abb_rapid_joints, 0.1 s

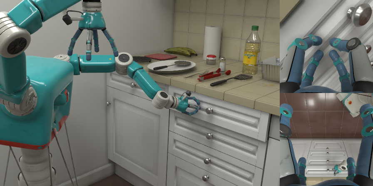R joints 169 78 -118 89 140 -115 -49, 340 -318 1166, 0 0 -100, 0 100 0, 126, tips 0 -73 123, 72 0 123, 0 72 123, -72 0 123. L joints 98 34 -110 67 -155 64 37, 764 245 795, 88 37 -28, 43 -89 16, 20, tips 0 17 123, 19 0 125, 0 -17 123, -16 0 123. Torso joints 254. Camera 523 -1318 1347, -3 95 -30, 100 4 2
T_ROB_R: MoveAbsJ [169.0,77.8,-118.4,88.8,139.7,-115.5,-49.1], vmax, fine, tool0;
T_ROB_R: g_MoveTo 126.1;
T_ROB_R: Set_thumb [0.0,-72.6,123.2];
T_ROB_R: Set_index [72.4,0.0,123.3];
T_ROB_R: Set_middle [0.0,72.4,123.3];
T_ROB_R: Set_ring [-72.4,0.0,123.3];
T_ROB_L: MoveAbsJ [97.9,34.2,-110.0,67.3,-155.2,63.9,36.7], vmax, fine, tool0;
T_ROB_L: g_MoveTo 19.9;
T_ROB_L: Set_thumb [0.0,16.6,123.2];
T_ROB_L: Set_index [19.0,0.0,124.5];
T_ROB_L: Set_middle [0.0,-16.7,122.9];
T_ROB_L: Set_ring [-16.3,0.0,122.9];
Set_torso [254.2];

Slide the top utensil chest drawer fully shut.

T_ROB_R: Set_middle [0.0,72.3,123.3];
T_ROB_L: MoveAbsJ [97.4,34.4,-109.9,64.4,-155.0,61.3,35.7], vmax, fine, tool0;
T_ROB_L: g_MoveTo 20.1;
T_ROB_L: Set_thumb [0.0,16.3,123.1];
T_ROB_L: Set_index [21.0,0.0,125.5];
T_ROB_L: Set_middle [0.0,-16.3,123.2];
T_ROB_L: Set_ring [-16.7,0.0,123.0];
